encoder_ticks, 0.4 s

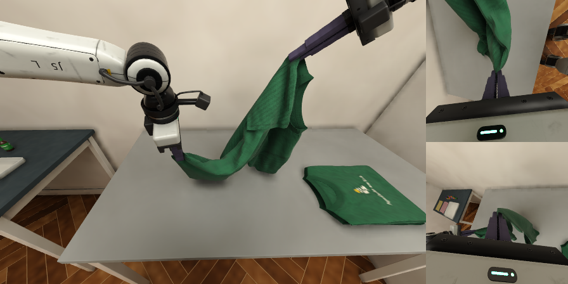R joints -45 136 64 63 144 -71 13, 609 -226 1321, 44 61 -66, 21 -78 -59, 3. L joints 126 28 -113 107 -75 73 -5, 471 102 1080, 26 0 -97, -94 -22 -25, 4. Torso joints 397. Base. Head 0 38. Camera 157 0 1378, 79 0 -62, 0 -100 0
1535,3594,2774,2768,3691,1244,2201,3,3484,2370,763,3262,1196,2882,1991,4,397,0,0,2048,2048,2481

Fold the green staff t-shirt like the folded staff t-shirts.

1545,3599,2788,2721,3705,1198,2257,0,3558,2443,780,3272,1208,2928,1896,2,396,0,0,2048,2048,2481
